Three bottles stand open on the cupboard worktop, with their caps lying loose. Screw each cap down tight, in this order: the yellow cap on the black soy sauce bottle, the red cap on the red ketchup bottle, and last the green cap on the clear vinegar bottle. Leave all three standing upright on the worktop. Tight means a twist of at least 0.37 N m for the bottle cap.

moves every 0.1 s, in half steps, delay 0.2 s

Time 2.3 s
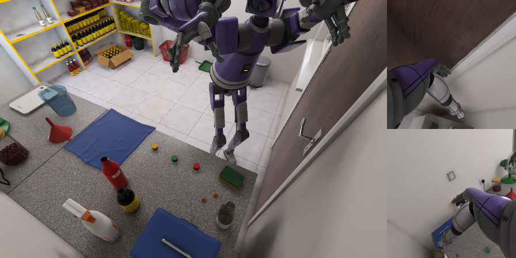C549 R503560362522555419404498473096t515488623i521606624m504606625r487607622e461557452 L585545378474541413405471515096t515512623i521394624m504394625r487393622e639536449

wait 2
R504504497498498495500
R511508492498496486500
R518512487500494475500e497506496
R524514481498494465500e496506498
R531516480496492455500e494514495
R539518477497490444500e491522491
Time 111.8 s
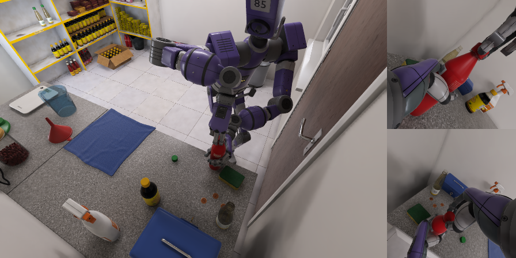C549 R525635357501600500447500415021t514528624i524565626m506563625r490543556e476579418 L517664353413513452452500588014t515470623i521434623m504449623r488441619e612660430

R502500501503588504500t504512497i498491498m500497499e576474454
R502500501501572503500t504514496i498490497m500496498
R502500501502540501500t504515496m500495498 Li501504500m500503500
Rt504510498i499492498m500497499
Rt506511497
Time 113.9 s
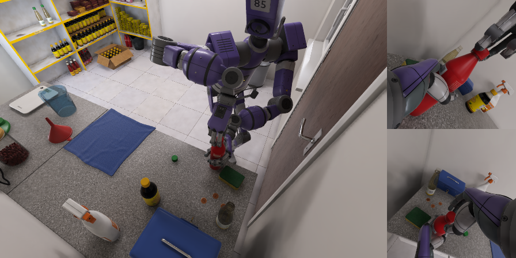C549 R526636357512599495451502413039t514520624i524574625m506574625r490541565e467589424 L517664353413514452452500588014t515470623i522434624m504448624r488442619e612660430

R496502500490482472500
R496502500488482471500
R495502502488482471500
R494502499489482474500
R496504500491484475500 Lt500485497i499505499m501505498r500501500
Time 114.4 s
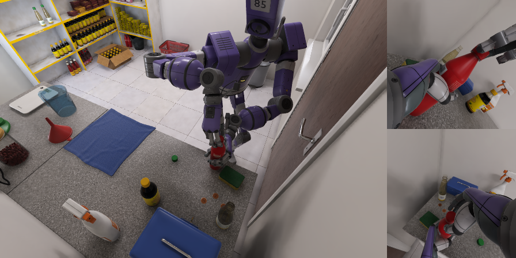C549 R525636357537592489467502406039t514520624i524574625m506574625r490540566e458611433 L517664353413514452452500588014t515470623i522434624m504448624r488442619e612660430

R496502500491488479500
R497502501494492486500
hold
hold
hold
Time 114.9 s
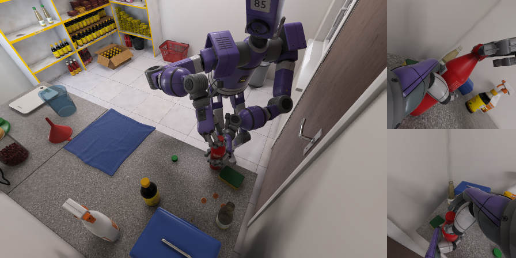C549 R525636357554583488478500402039t514520624i524574625m506574625r490540566e457625439 L517664353413514452452500588015t515471623i521434624m505448624r488442619e612660430

R498502499503502499500t501504500i500496500m500496500 Lt502473491i500510497m500508496r500502499
R496502498505502496500 Lt503466485i500515495m500511494r500503499
R496500498502502496500i500496500m500496500 Lt503466485r500504499
R498500499501504498500t500503500i500496500m500496500 Lt503470488m501509496r501504499
R500500500500504500500t500503500i500496500m500496500 Lt502474490r501504498
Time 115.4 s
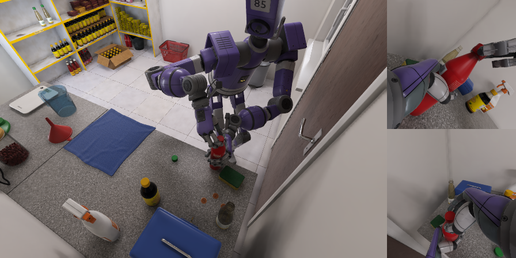C549 R525636357555582489477502403031t515524624i524570625m506570625r490540566e457625439 L517664353413514452452500588006t516465621i521438622m503450622r488443619e612660430

R500500500500504500500i500496500m500496500
Rt500503500i500495500m500496500
R499500502500506500500t500500501i500495500m500496500 Lt502472489i499509498r500502499
R501500503500516500500t500506499i499497499m500497499
R503502504502528501500t502523493i498491497m500491496r500500498
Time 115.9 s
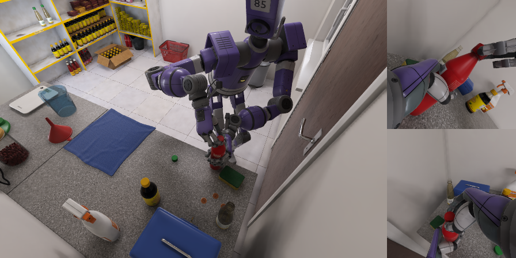C549 R524636357555582487473502404025t515525624i524565626m506565625r490540566e457625439 L517664353413514452452500588007t516466621i522439621m504450622r488443618e612660430

R503502504502534501500t505538484i497484494m499484492r500500497
R503500504500536500500t506540481i497481492m499481490
R501500503500536500500t506540481i497479492m499478490r500500497
R501500503500536500500t507538482r500500497
R504500502499536502500i496479492
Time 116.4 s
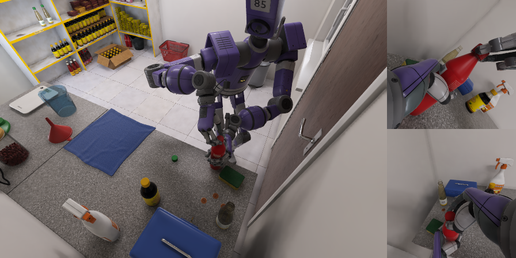C549 R525636357549583472447503415020t513530623i524564625m508565625r490540563e457619436 L517664353413514452452500588007t515466621i521438622m504450622r488443618e612660430

R504500502499536502500t509538482m496477489r500500497
R504500502500536500500t510538482m495476488
R502500501500536500500t511538482r500501497e524430467
R502500501500538500500
R504500502499538502500t513538482m493475487r500501498
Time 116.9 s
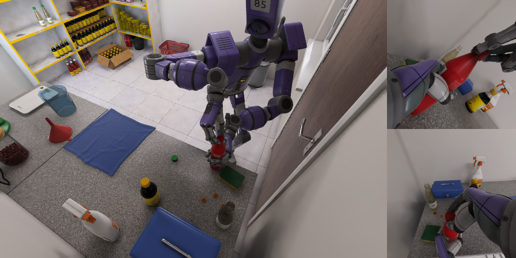C549 R525636357538583459424503435020t510530623i525563625m512566626r490540559e460602429 L517664353413514453452500588007t515466621i521438622m504450623r488443618e612660430

R504500502499538502500
R504500502499534502500t516538481m493474486r500501499
R501500498500522500500
Rt518538481m493473485r500502499
R498500499
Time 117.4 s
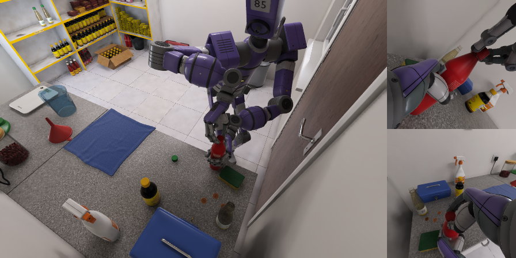C549 R526636357524584451409502459019t509531623i525563625m510566626r490542556e469587421 L517664353413513453453501588007t515466621i521438622m504450623r488443618e613660430

hold
R500502500499500502500t515529488i497484494m497479490
R498502499499488502500t506510497i499494498m499493497 Lt504472489m500509496
R494502499498474499500t500499500i500501500m501500500
R492502498498466499500t500499500m501501500
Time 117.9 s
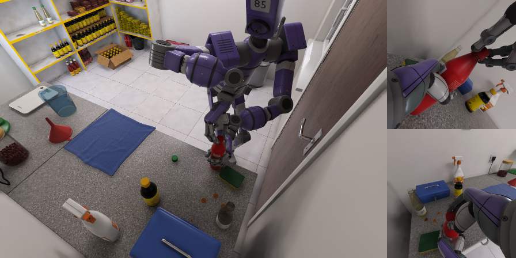C549 R526636357526584452410502456020t509531623i525563626m506567626r490543556e468588422 L517664353413514453453501588007t515466621i521438622m504450623r488443618e613660430

R494502499500462500500t500499500i500502500m501502500 Lr500498502
R496500498500462500500t499499500i500502500m501502500
R497500496498460499500t500495500i499505499m500505499r500499502 L501502498502500501500
R496500498498460499500t503492501i499508499m499507499r500498506 Lr500501500
R496500498498462499500t504493501i498508499m498504499r500497507
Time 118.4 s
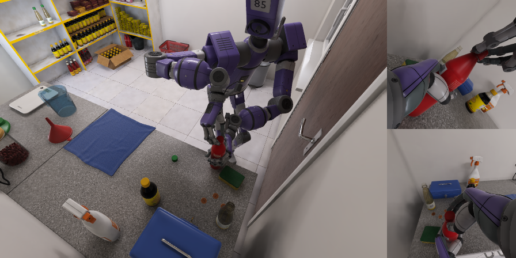C549 R525636357541583463430502429027t509527623i525568626m508570626r490543556e459607431 L517664353413514452452501588007t516466621i521438622m502451622r488442620e612660430

R497500496498462499500t504496501i499503500m499501500r500498506
R498500495501464498500m499499500r500499504
R497500496501476498500t502500500r500500503 Lt501471489r501502500
Rt501500500
hold
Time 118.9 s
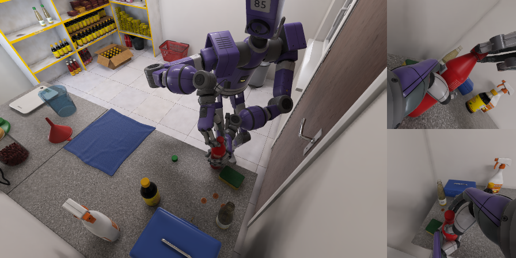C549 R524636357551583477455503411039t514520624i523574625m506574625r490540565e457622437 L517664353413514452452500588006t516466621i521438622m502451622r488443620e613660430

Rr500500501
Rt501502500i500498500m500497500
R500500496503502499500t501504500i500496500m500495500
R500500491508502497500i500496500m500495500
R500500491508504497500t500503500i500496500m500495500
Rt500503500i500496500m500495500 Lt501471488m502509495
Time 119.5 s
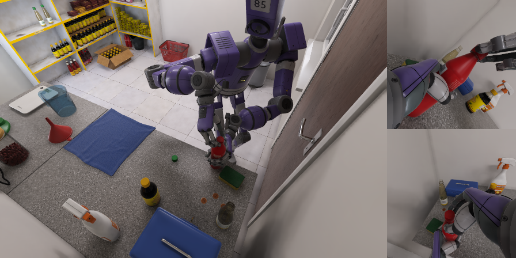C549 R525636357552583478455504411033t515523624i523571625m506570625r490540566e457620436 L517664353413514452452500588007t516466621i521438622m502451622r488443620e613660430

R500500500500502500500t500503500i500496500m500495500
R500500500500504500500t500503500i500496500m500494500
Rt500503500i500496500m500500499
R500500500500506500500t500499500i500496500
R501500503500514500500t500501500i501500500m500498499
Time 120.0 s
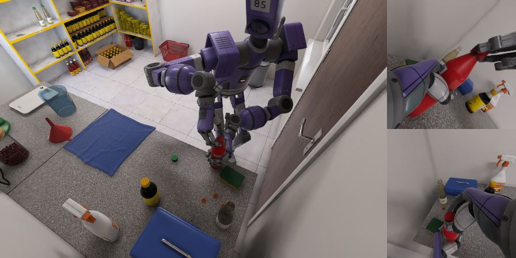C549 R525636356552583478452507413025t515526624i523565625m506565626r490540566e457618436 L517664353413514452452500588006t515466621i521438622m503452621r488443620e613660430

R501500503501526503500t501516496i499493498m500490497r500500498
R504500502501532503500t503529490i498487495m499484494r500500497
R504500502501532503500t503527491i498488496m499486495
R502500501501532503500t505529489i498486495m499484493r500500497
R502500501501532503500t506532487i498485494m499481491r500500497
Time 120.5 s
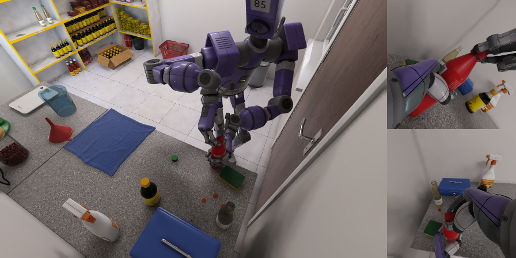C549 R525636356546583469436507423021t513528624i524563625m506564625r490540564e458609432 L517664353413514452452500588006t515466621i521438622m503452621r488443620e613660430

R504502502502532501500t508535484i497483493m499478489e524440472
R504502502502534501500t509538482i497481492m499476488r500500497
R502500501501534503500t510538482 Lt501472489i500510497m502507497r500502500
R502500501501534503500r500501497
R502502501502534501500t513536483i496481492 Lr500503499
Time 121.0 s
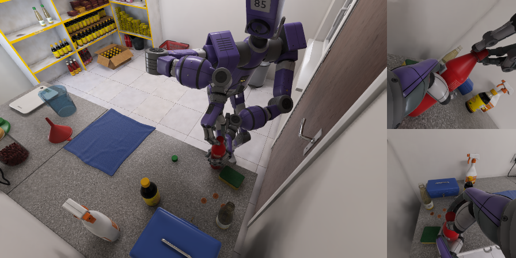C549 R525636356534584459417506444019t510530623i524563625m505566626r490540560e465593425 L517663353413514453452500588006t515466621i521438622m503452621r488443620e613660430

R503502499502532501500
R503502499501522503500t516536483i496481492m503475487r500501498 Li499508498r500505498
hold
hold
Rt517536483i497480492r500501499
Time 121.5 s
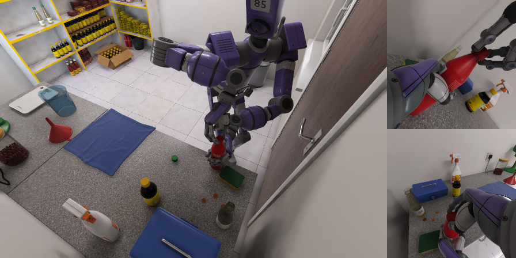C549 R526635356522585453407505465018t507531622i523562625m500565626r490542557e472583419 L517664353413514453453500588006t514466621i521439621m504451622r488443620e613659430

Rt517536483i497479491
hold
Ri495478490
hold
Rt512528489i496482493m506483492 Lt502475491i500507499m501504499
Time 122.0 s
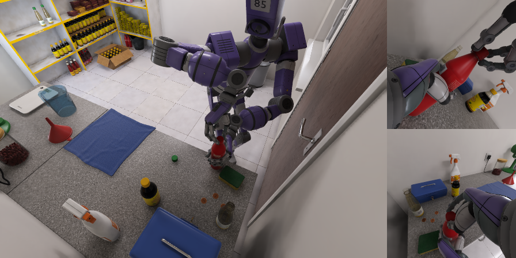C549 R525636356522586453407505465017t510531623i526563625m499562624r490543555e472583419 L517664352413514453453500588006t514466621i521439621m504451622r487443620e613659430

Rt505510498i500493498m503494498 Lt501479493i500504500m500503500
Rt501500500i502500500m499500500 Lt500482495i500503500m500502500r501503499
Rt500499500i501501500m497500500 Lt499485496i500503500m500505498
Rt501499500i500502500m498501500 Lt499486497i500503500
Rt501498500i500502500m499501500 Lt499486497m501505498r500502499
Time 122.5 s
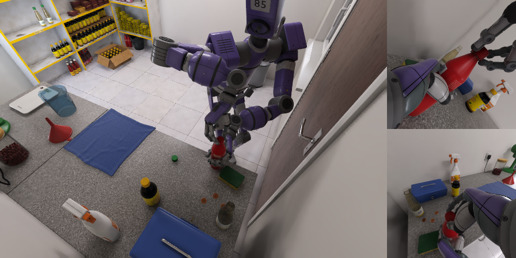C549 R525636356522585453407505465020t509529623i526565626m499564625r490543555e472583419 L517664352413514453453500588010t515467621i521436622m504449623r488443620e613659430

Rt503494501i499506500m500506500r500499503 Lt499486497i500503500m501504499
Rt505492501i498507500m505510500r500499505
Rt504494501i498505500m507509500r500499505 Li500503500m500503499r500501499
Rm505503500r500499506 Lt500485497i500503500
Rm503499500r500499505
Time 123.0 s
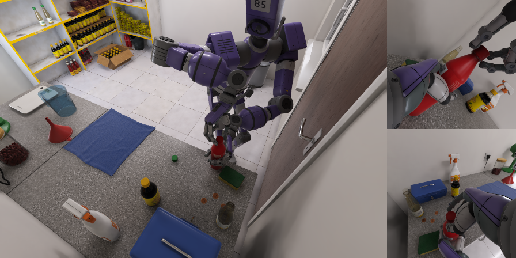C549 R525636356522585453406505465035t513522624i525572626m501572625r490542559e472583419 L517664353413514452452500588013t514470623i521435623m505449624r488443620e613660430

Rt501500500m502498500r500499505
Lr500501500
hold
hold
R495502502497486496500i500501500m500501500
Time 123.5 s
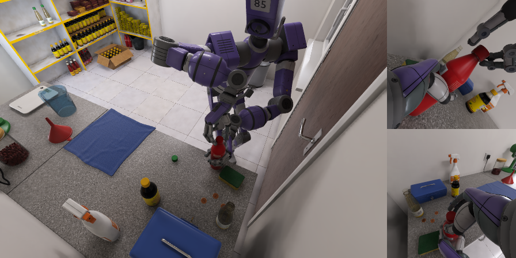C549 R525636356522585453406505466037t515521624i524572626m506572625r490540566e472583419 L517664353413514452452500588014t514471623i521434624m504448624r488442619e613660430

R491502504494472495500
R491502504494466495500
R496500500496466498500 Lt501485496m500503499
R499500497498464499500
R497500496498466499500
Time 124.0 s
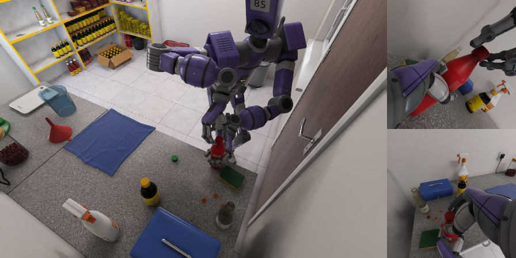C549 R524636357534583456416506446038t515521624i524573626m506573625r490540566e463595427 L517664353413514452452500588014t514470623i521434624m504448624r488442620e613660430

R495500497498466499500
R495500497498466499500
R497500496499466497500
R497502496499464497500
R497502496496466498500
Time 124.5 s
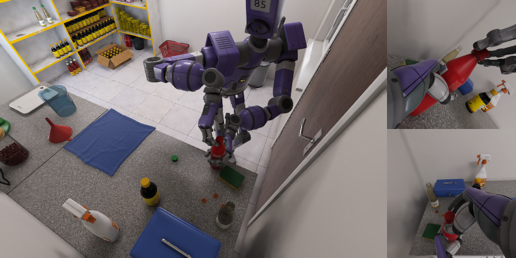C549 R524636357547582468437506423038t515521624i524573626m506573625r490540566e457614434 L517664353413514452452500588014t515470623i521434624m504448624r488442620e613660430

R497502496496468498500
R499500497498480499500
R500500500500492500500
hold
hold
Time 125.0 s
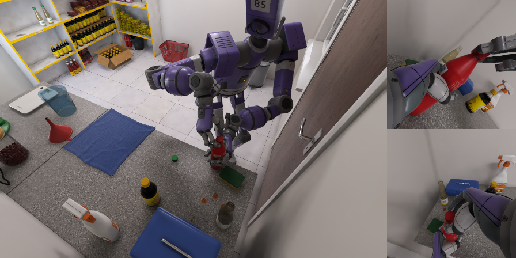C549 R524636357554581478455505411038t515521624i524573626m506573625r490540566e457624437 L517664353413514452452500588014t515470623i521434624m504448624r488442620e613660430

Rt500502500i500496500m500497500 Lt501481495i500507499m501505499r500502499
R500500500502502501500t500504500i500494500m500495500 Lt503469488i499514496m501508497r500504498
R500500500502504501500i500494499 Lt503467486i499515495m501509495
R500500500500504500500t500504500i500494499m500495500 Lm500509495
R500502500500504500500i500495500m500495500 Lt502471488i500510497r501504498
R500502500500504500500t500503500i500501500m500495500 Lt502473490i500509498
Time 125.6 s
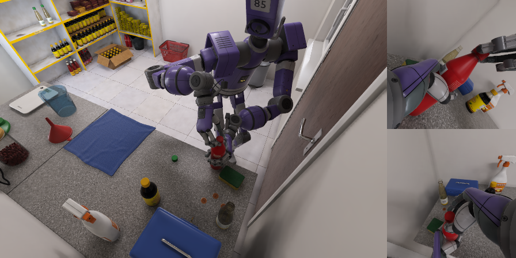C549 R524636357553582477454506412029t515524624i524567625m506569625r490540566e457623437 L517664353413514452452500588007t516466621i521438622m505450623r488444618e612660430

Rt500503500i499502500m500495500
R500500500500506500500t500505499i499496499m500497499
R502500501502516501500t502521493i498487496m500490495r500500498
R503500504502528501500t504535485i497480493m499483491r500500497
R503500504501534503500t505536484i497480493m499482491
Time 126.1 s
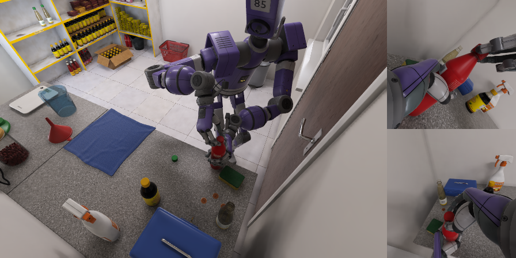C549 R524636357552582475450506414023t515527624i524566625m506564626r490540566e457620436 L517664353413514452452500588007t515466621i521438622m503450622r488445618e613660430

R504500502502534501500t505527489i498484495m499485493r500500497
R504500502502534501500t506529488i498483494m499484492r500500497
R502500501502536501500t508533486i497481493m499481491
R502500501501536503500t509536483i497479492m499479489r500500497e526424468
R504500502502536501500t511536484
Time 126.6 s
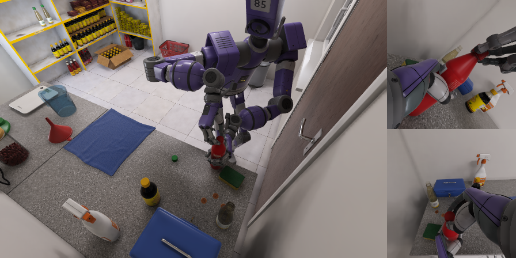C549 R524636357542583462427506432020t511530623i524565625m506565625r490541561e460603430 L517664353413514453452500588007t515466621i521438622m503450622r488445618e613660430

R504500502502536501500i496479492r500501497
R502500501502536501500t514534484i495479491m499478489
R503502499501536503500
R503502499501536503500t517534484i496479491r500501498
R503502499499524502500t518533485i494477490m504482491
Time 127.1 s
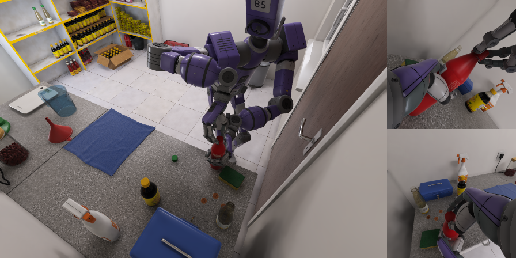C549 R525636357528584453410506457017t507532622i525564625m502564625r490541557e469587422 L517664353413514453453501588007t515466621i521438622m503450622r488445618e613660430

hold
R498502499500504500500
hold
Rt518533484i497475489r500501500
hold
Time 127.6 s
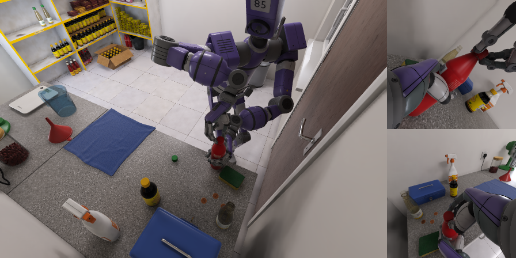C549 R525636357521584450405506469016t509533622i523565626m505562624r490542556e473582419 L517664352413514453453500588007t516466621i521438622m503450622r488445618e613660430

hold
Rt514525490i498481493m500487493 Lt500475491i500508499m501504500
Rt505509498i499493498m500495498 Lt499479493i500506499m501503500r500502499
Rt500499500i500501500m500501500 Lt499483495i500504500m501502500r500501500
Rt500499500i499501500m500501500 Lt498485497i500504500m501505498
Rt501498500i499502500m500501500 Lt498486497i500504500m501507497r500501500
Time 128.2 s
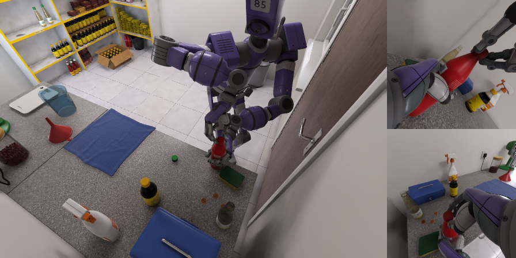C549 R525636357521584450405505470018t508532622i524566626m505563625r490543556e473582419 L517664352413514453453500588010t515467621i521436623m504448624r488445618e613660430

Rt501498500m500502499 Lt498486497m501506498r500501500
Rt502494501i500505500m500506500r500499501 Lt499484496i500504499m500504498r499500500
Rt505490502i500506499m501508500r500498505 Lt499484496m500503499
Rt506491502i501504499m501508500r500499505 Lt500484496i500503500
Rt504496502i501501500m501503501r500499505 Lt500485496r501501500
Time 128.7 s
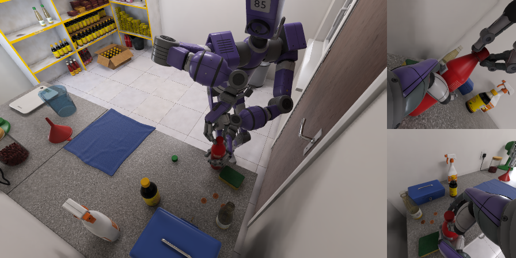C549 R525636357520584450405505470030t510526622i523572626m505570625r490542557e473582419 L517664353413514453452500588013t514470623i521435623m504448624r487443619e613660430

Rt502499501r500499505
Ri500499500m500499500r500499505
Rt501500500
hold
Lt500486497
